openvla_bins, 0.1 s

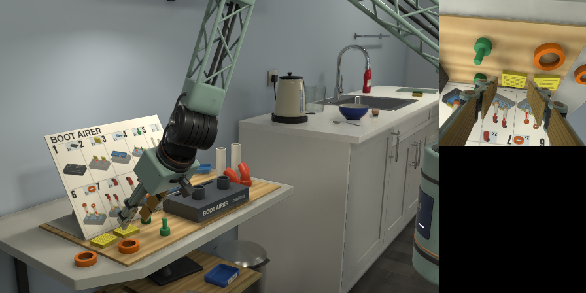R -218 179 1156, -47 65 60, -66 18 -72, 58. Base. Camera 518, 0 -97 -24

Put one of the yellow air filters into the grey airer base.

126 132 130 128 128 128 85 128 128 128
